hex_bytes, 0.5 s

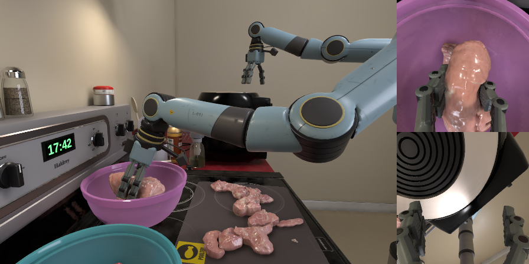R 260 -32 1032, 0 100 0, 76 0 65, 104. L -173 252 516, -38 92 6, 2 -6 100, 38. Camera 1235, 0 19 98, 100 -1 0

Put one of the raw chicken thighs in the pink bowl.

8008008008008008000008027FF7DF808803801537
